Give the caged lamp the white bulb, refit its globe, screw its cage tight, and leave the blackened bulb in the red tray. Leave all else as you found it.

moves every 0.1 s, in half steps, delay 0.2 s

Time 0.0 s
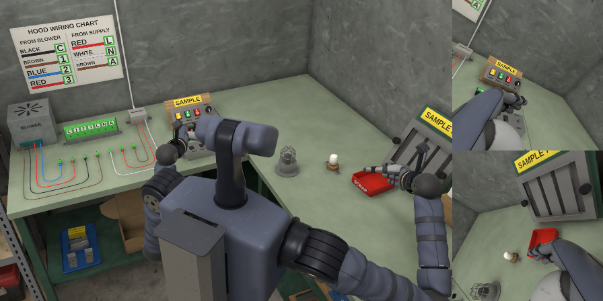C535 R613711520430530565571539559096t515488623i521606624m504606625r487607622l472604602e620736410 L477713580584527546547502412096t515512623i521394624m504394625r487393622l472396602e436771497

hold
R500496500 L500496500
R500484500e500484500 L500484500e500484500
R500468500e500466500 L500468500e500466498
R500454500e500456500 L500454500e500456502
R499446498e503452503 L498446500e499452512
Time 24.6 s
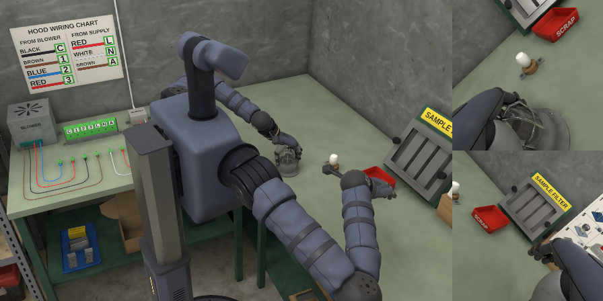C535 R603724492515598513573481566096t515488623i521606624m504606625r487607622l472604602e564694391 L553754590500600500405500469061t515489624i521412625m503414625r488421622l473418609e468680630

L502498500500466500500
L502500500500466500500
L502500499502464500500
L502498499501464502500e535512490
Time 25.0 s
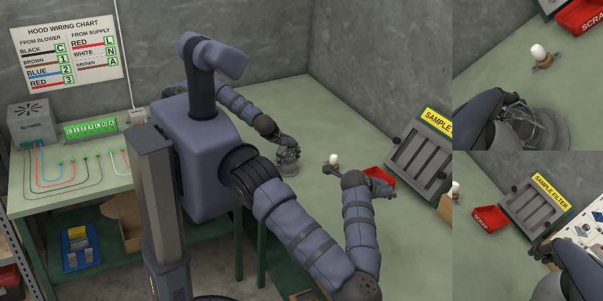C535 R603724492515598513573481566096t515488623i521606624m504606625r487607622l472604602e564694391 L553754589500600500416500446061t515489624i521412625m503414625r488421622l473418609e473683628

L502498500500464502500
L502498500500464500500
L502500500500452500500e543516481
L502500500500434502500t504453485m502516498
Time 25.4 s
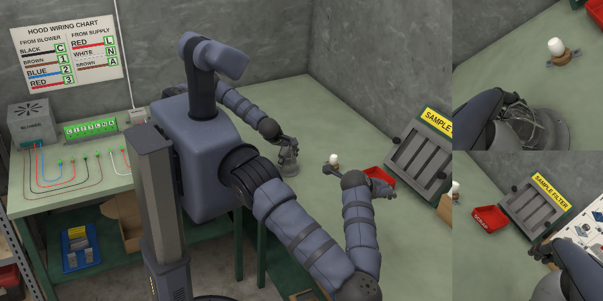C535 R603724492515598513573481566096t515488623i521606624m504606625r487607622l472604602e564694391 L553754589500600500433500426061t515489624i521412625m503414625r488421622l473418609e479686626

L502498500500434502500
L502500500500450502500
L502500500500470502500
hold
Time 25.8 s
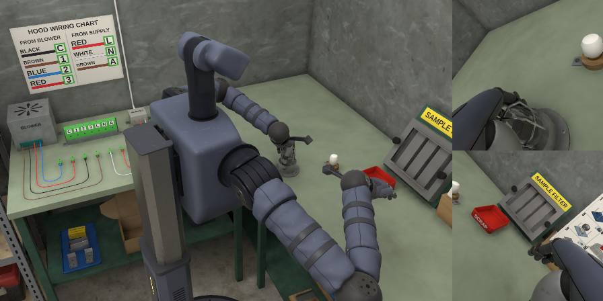C535 R603724492515598513573481566096t515488623i521606624m504606625r487607622l472604602e564694391 L554753589500600500466500406061t514489624i521412625m504413625r488421622l473418609e488691622

hold
Lt506457489i498528496m501515498
L500500502500502500500t503480497i499513499m501507499
Lt500501500i500499500m500499500
Lt499501500i500498500m500498500r500498500l500498500
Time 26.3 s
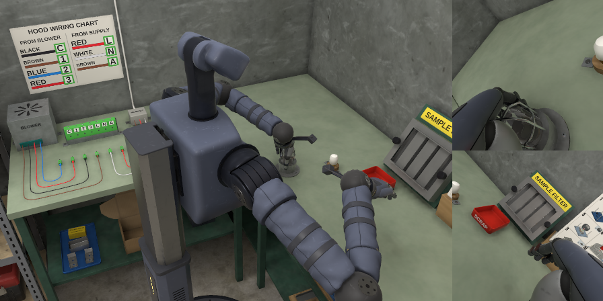C535 R603724492515598513573481566096t515488623i521606624m504606625r487607622l472604602e564694391 L554753589500600500479500402061t513489624i521412625m504413625r488421622l473418609e491693620

Lt499502500i500497500m500497500r500496500l500496500
L500500500500502500500t499502499i500496500m500496500r500495500l501497500
L500500500500506500500t501511499i500492500m500491500r500489500l500494499
L500500500500512500500t501514499i500492501m500489500r500486500l500491498
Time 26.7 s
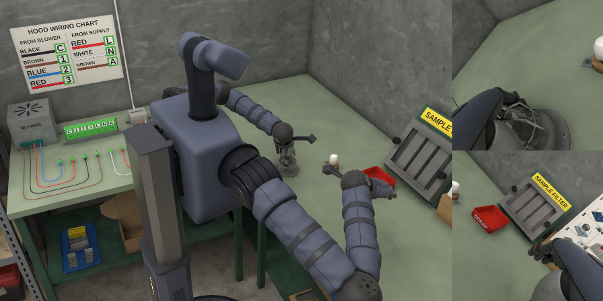C535 R603724492515598513573481566096t515488623i521606624m504606625r487607622l472604602e564694391 L554753589500600500478500402067t513493624i521410625m504411625r488419622l473416609e491693620

L498500500500532500500t502509500i500495500m500494500e480480516
L498500501500556500500t501501501i500501500m500500499r500495500
L498498501500582500500i500503500m500504500l500497499
L498500501498600501500m500503500e420458535
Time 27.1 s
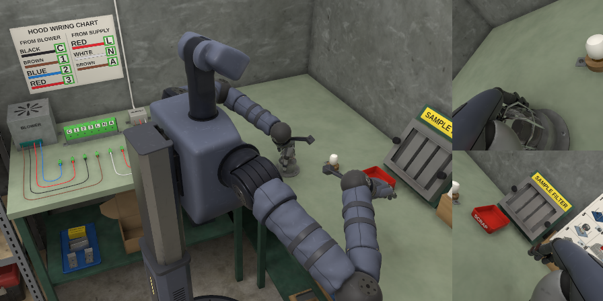C535 R603724492514598513573481566096t515488623i521606624m504606625r487607622l472604602e564694391 L554754589500600500466500406090t514505623i521401626m504400626r488405622l473406607e489691621

L498498501498606500500t500499500i500501500
L498498500498606500500
L498500500500600500500e445454516
L500500502498592500500e473444510
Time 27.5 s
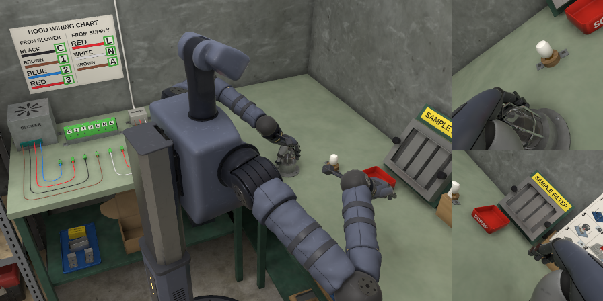C535 R603724492515598513573481566096t515488623i521606624m504606625r487607622l472604602e564694391 L553754590499600500414499448084t515503624i521404626m504404625r488403622l473403606e473683628

L501498502499578498500
L503498503499560498500e510450502
L501498502498550500500
L501498502498546500500
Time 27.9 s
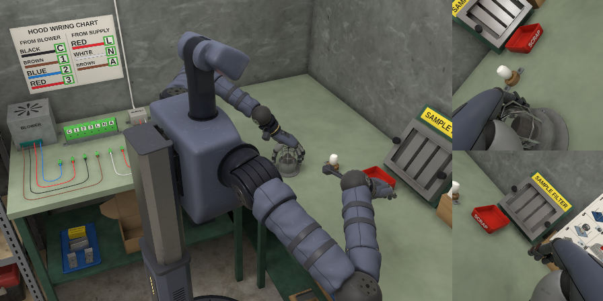C535 R603724492515598513573481566096t515488623i521606624m504606625r487607622l472604602e564694391 L553754589499600501401499513084t515503624i521404626m504404625r488403622l473403606e466673631

L501500502500544500500e515484497
L501500502502546500500e504516499
L498502500500550500500
L498500500498552500500
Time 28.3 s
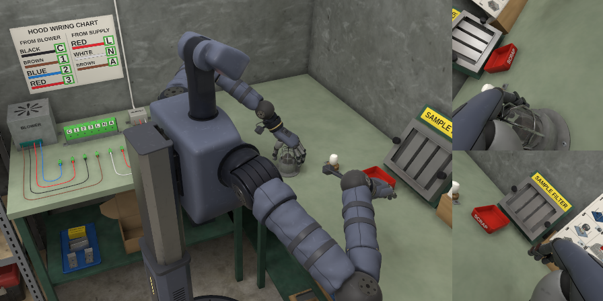C535 R603724492515598513573481566096t515488623i521606624m504606625r487607622l472604602e564694391 L553753590500600500410500543084t515503624i521404626m504404625r488403622l473403606e470665630

L500500500500554500500
L500498498500568500500
L502500499500586500500e555528486
L502500499500600500500
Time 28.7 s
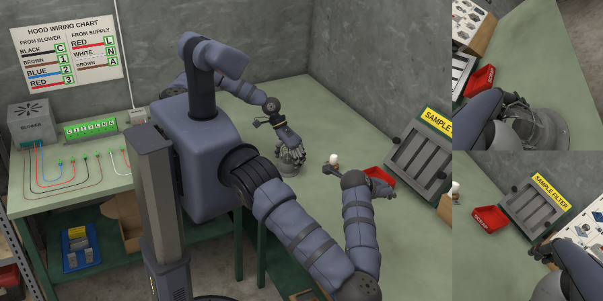C535 R603724492515598513573481566096t515488623i521606624m504606625r487607622l472604602e564694391 L553754590500600500435499576084t515503624i521404626m504404625r488403622l473403606e471672630

L502500500500606500500e587516471
L500500500500608500500
L502500500500610500500e592504458
L500500500502610500500
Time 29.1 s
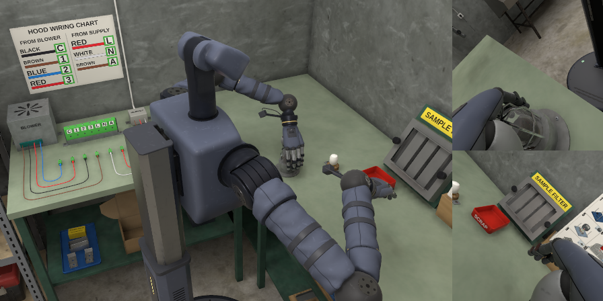C535 R603724492515598513573481566096t515488623i521606624m504606625r487607622l472604602e564694391 L554753590500600500489500599084t515503624i521404626m504404625r488403622l473403606e485677626

L502500500502610500500e579494453
L502500500502608500500
L500500500502608500500e559488458
L500500500502604500500
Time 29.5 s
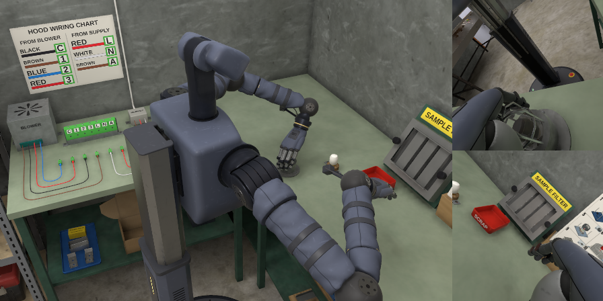C535 R603724492515598513573481566096t515488623i521606624m504606625r487607622l472604602e564694391 L554753590500600499571501570084t515503624i521404626m504404625r488403622l473403606e503678617

L500500502502592499500e528480478
L500500502502574499500
L500500500502554500500
L500500500502534500500
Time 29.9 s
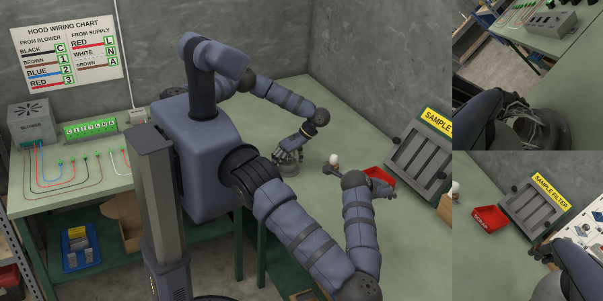C535 R603724492515598513573481566096t515488623i521606624m504606625r487607622l472604602e564694391 L554753590500600499600500503084t515503624i521404626m504404625r488403622l473403606e512675610

hold
R500500500
L500500500500500500500
hold
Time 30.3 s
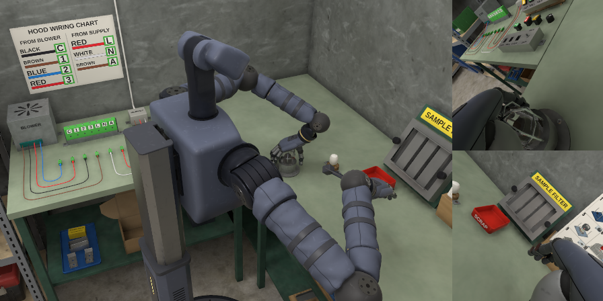C535 R603724492514598513573481566096t515488623i521606624m504606625r487607622l472604602e564693391 L554753590500600500597500475084t515503624i521404626m504404625r488403622l473403606e514673609

hold
L500500500500498500500t500495500i500504500m500505500r500504500l500504502
hold
L498500500500498500500t500495500i500504500m500505500r500504500l500504502
Lt500495500i500504500m500505500r500504500l500504501
L500500500500498500500t500495500i500504500m500505500r500504500l500504501
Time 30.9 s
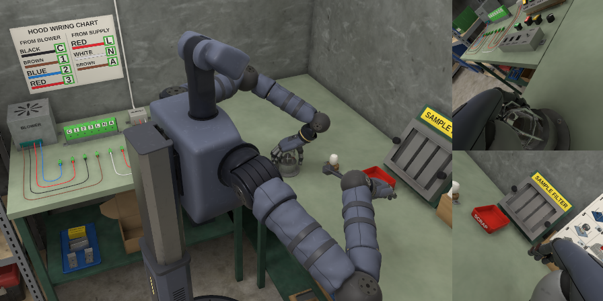C535 R603724492515598513573481566096t515488623i521606624m504606625r487607622l472604602e564693390 L554753590500600500597500476076t515499624i521407626m504408625r488406622l473407608e514673609

Lt500495500i500504500m500505500r500505500l500504500
L500500500500496500500t500495500i500504500m500501500r500505500l499501499
L500500500500492500500t500499500i500499500r500505500l499499499
L500500500500482500500t501483499i499508500m500505499r500504500l499498498
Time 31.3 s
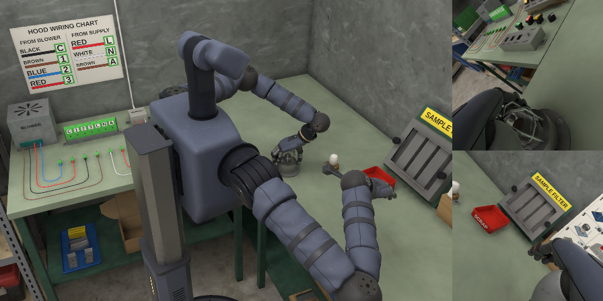C535 R603724492515598513573481566096t515488623i521606624m504606625r487607622l472604602e564693390 L554753590500600500597500477066t515493624i521411626m504413625r488412622l474416611e514674609

L500500500500470500500t503465494i499518499m500511499e500500502
L500500502500448500500t505452487i499527497m500515498
L500498502500428500500
L497498503500408498500t505452485i499529496m501517497r500503500l500503500
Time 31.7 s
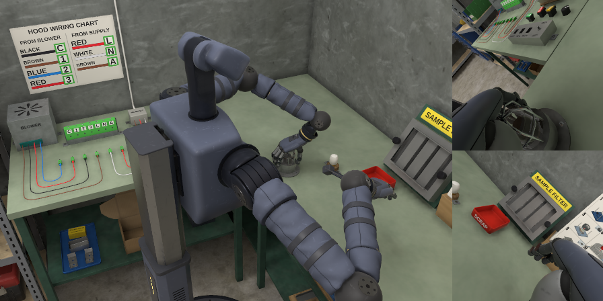C535 R603724492514598513573481566096t515488623i521606624m504606625r487607622l472604602e564694391 L554754589500600500600500494062t514490624i521412626m504413625r488417622l473415609e514674609

L495498503500394498500t505453485m501518497e452510536
L495498503498390500500
L496500501498388500500e427504547
L496500501500388500500
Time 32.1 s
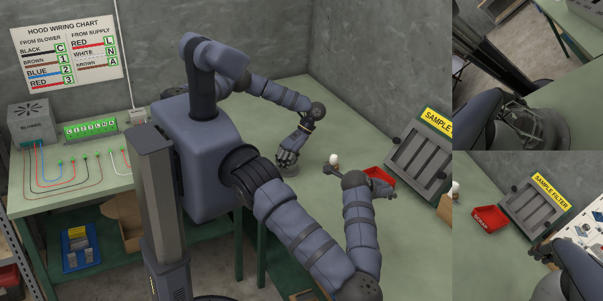C535 R603724492515598513573481566096t515488623i521606624m504606625r487607622l472604602e564694391 L554753590500600500580500560061t514489625i521412625m504413625r488419622l473418609e507677614

L496498501500388500500e407494548
L496498499500388498500
L496500499500388498500
L496500499500392498500e409478528
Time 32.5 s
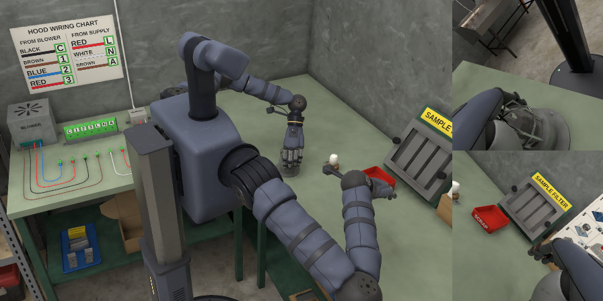C535 R603724492514598513573481566096t515488623i521606624m504606625r487607622l472604602e564694391 L554753590499600500510500599061t514489624i521412625m504413625r488420622l473418609e491678623

L497500497500400500500e434460519
L497500497500418500500
L499500498500438498500
L499500498502450499500e494458501
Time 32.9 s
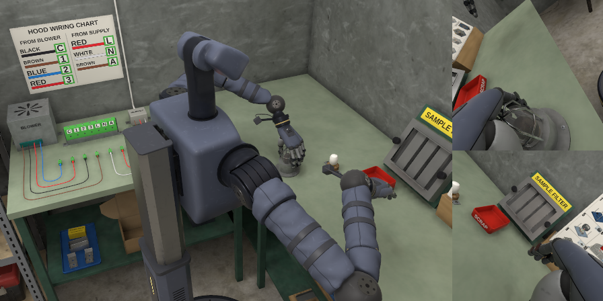C535 R603724492515598513573481566096t515488623i521606624m504606625r487607622l472604602e564694391 L554753590499600500438500579061t514489625i521412625m504413625r488420622l473418609e474673629

L499500498502454500500
L499500496500456500500e496478501
L499500496500456500500
L499500496500454502500
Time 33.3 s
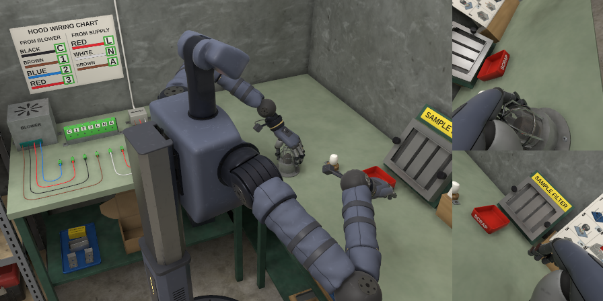C535 R603724492515598513573481566096t515488623i521606624m504606625r487607622l472604602e564693390 L553753590500600500414500551061t515489625i521412625m504413625r488420622l473418609e471665630

L501500496500452502500
L501500496500452500500
L501500496502446500500
L501500496501426502500
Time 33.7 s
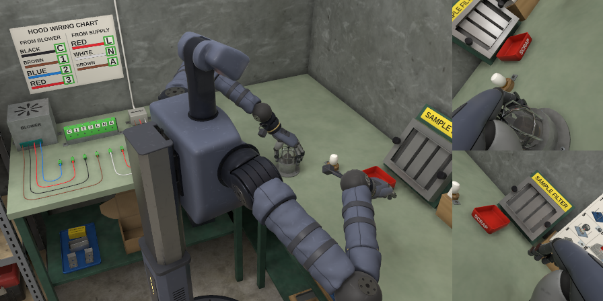C535 R603724492515598513573481566096t515488623i521606624m504606625r487607622l472604602e564694391 L553753590500600500403500523061t514489624i521412625m504413625r488420622l473418609e467668631

L501500496500408500500e535544490
L502500499500396500500
L502498499502390500500
L504498499501398502500e587538471
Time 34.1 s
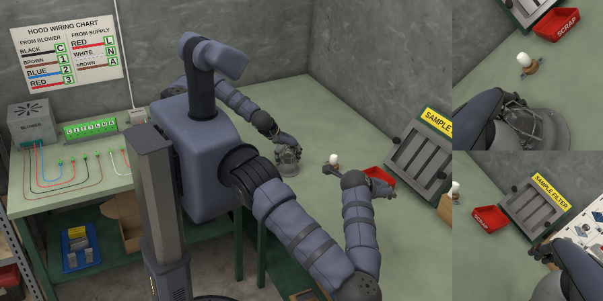C535 R603724492515598513573481566096t515488623i521606624m504606625r487607622l472604602e564694391 L553753590500600499407500462061t514489624i521412625m504413625r488420622l473418609e469677630

L504500499501412502500
L502498500501432502500
L502498500500452502500
L502498500500474500500
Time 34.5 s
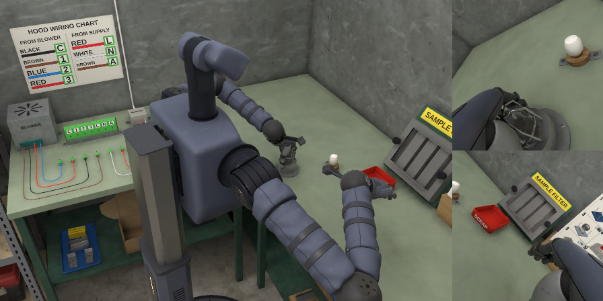C535 R603724492515598513573481566096t515488623i521606624m504606625r487607622l472604602e564694391 L553753589500600500453500412061t514489624i521412625m504413625r488420622l473418609e485686624

hold
L501498502500498502500
hold
hold
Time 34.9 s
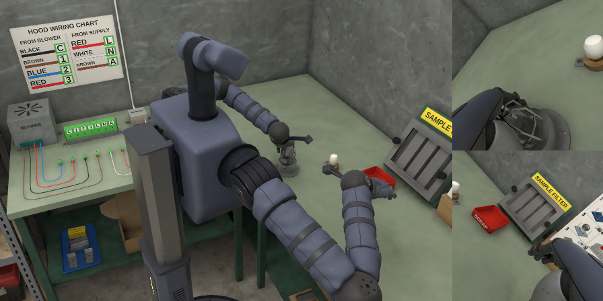C535 R603724492515598513573481566096t515488623i521606624m504606625r487607622l472604602e564694391 L553753589501600500468500405061t514489624i521412625m504413625r488420622l473418609e490689622

Lt505461491i499524498m500514498e504490501
L501500502500502500500t502485499i500509500m500506500
Lt500501500i500499500m500499500r500499500l500499500
L501500502500502502500t500501500i500498500m501498500r500498500l500498500
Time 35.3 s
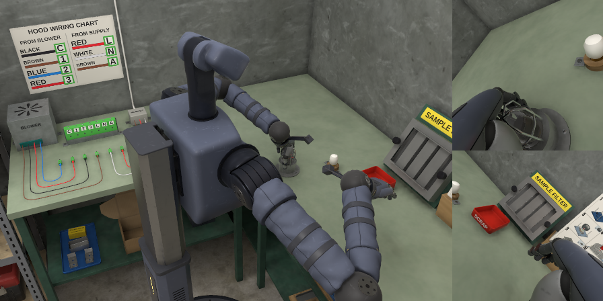C535 R603724492515598513573481566096t515488623i521606624m504606625r487607622l472604602e564694391 L553753589500600500468500405062t514489625i521412626m503413625r488420622l473418609e490688622

L502500500t500502500i500497500m501496500r500496500l500496500
L500500500500502500500t500502499i500496500m500496500r500495500l500495500
L498500500500504500500t501513499i500489500m500490500r500488500l500489498
L498500500500510500500t501515499i500490500m500491500r500488500l500489497
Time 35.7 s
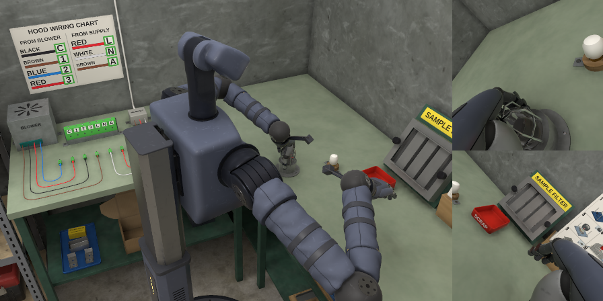C535 R603724492515598513573481566096t515488623i521606624m504606625r487607622l472604602e564694391 L554753589500600500467500406068t514493625i521409626m504410626r488417622l472414609e490688622

L500500502500532500500t501508500i500496500m500495500l500493498
L500500502500558500500t500500501i500503500m500501500
L498498501500584500500t500496501
L496500501500600500500i500503499e418456532
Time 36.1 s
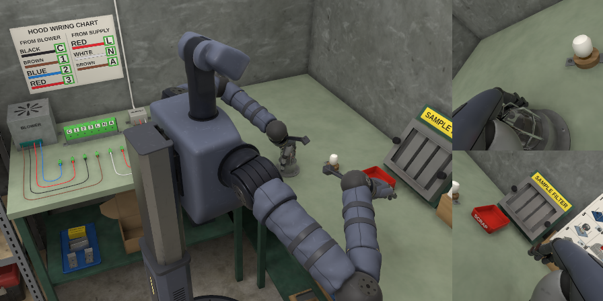C535 R603724492514598513573481566096t515488623i521606624m504606625r487607622l472604602e564694391 L554753589500600500451500413090t515506624i521400626m504402626r488404622l472403606e488687623

L498500501500608500500i500502500
L498500500498608500500i500501500
L500498500498596500500e456452512
L500498502498582500500
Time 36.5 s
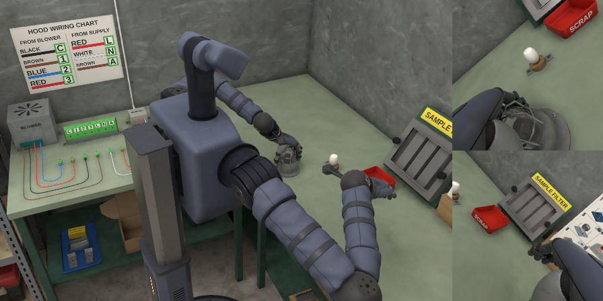C535 R603724492515598513573481566096t515488623i521606624m504606625r487607622l472604602e564694391 L553753590499600500405499468084t515502625i521404625m504403626r488404622l472403606e472679629

Re500500500 L500498502498572500500e510440500
L500498500499558498500
L502498500500546498500
L501500502500540500500
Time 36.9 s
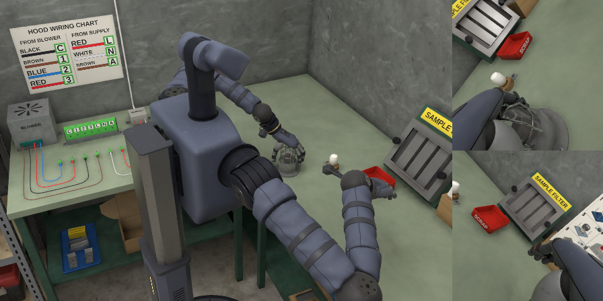C535 R603724492515598513573481566096t515488623i521606624m504606625r487607622l472604602e564694391 L553753590499600500404499526083t515502625i521404626m504403626r488404622l472403606e468668631

L503500505500540500500e511494498
L501500502500540500500
Re500502500 L498502500500548500500e485560505
L498500500500562500500e492578500
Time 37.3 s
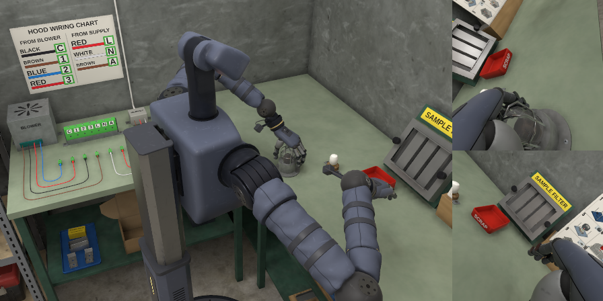C535 R603724492515598513573481566096t515488623i521606624m504606625r487607622l472604602e564694391 L554753590500600500416500554083t515502625i521404626m504403626r488404622l472403606e473661630

L498500500500574500500
L502498500500586500500
L502500499500598500500
L502500499500608500500
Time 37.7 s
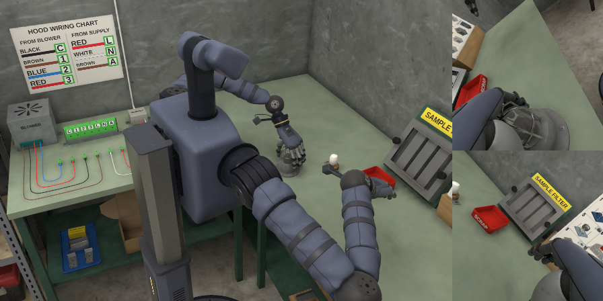C535 R603724492515598513573481566096t515488623i521606624m504606625r487607622l472604602e564694391 L553753590500600500450500587083t515502625i521404626m504403626r488404622l472403606e472674630

L502500500500610500500e597512465
L502500500500610500500
L500500500502610500500e591496456
L500500500502610500500e583486454
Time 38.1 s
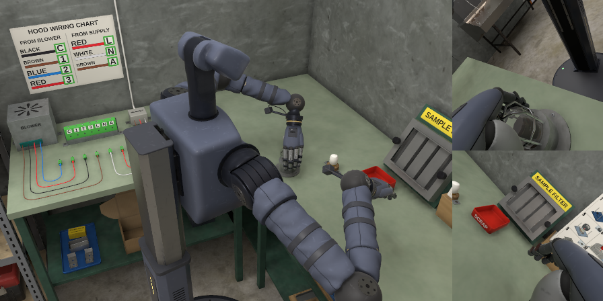C535 R603724492515598513573481566096t515488623i521606624m504606625r487607622l472604602e564694391 L554753590500600499526501597083t515502625i521404626m504403626r488404622l472403606e489679624

L500500500502610500500e575480454
L500500500502604500500
L500500502502592499500
L500500502502574499500e527482480
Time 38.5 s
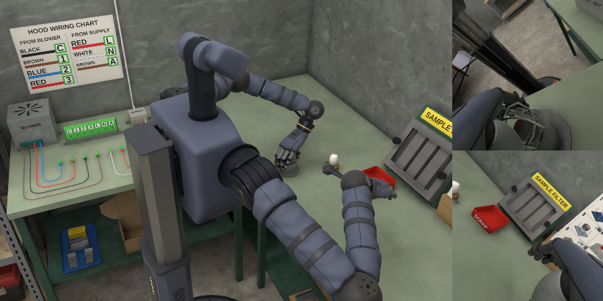C535 R603724492515598513573481566096t515488623i521606624m504606625r487607622l472604602e564694391 L554753589500600498587501549083t515502625i521404626m504403626r488404622l472403606e506678615

L500498502502554500500
L502498500502532500500
L500500500
hold
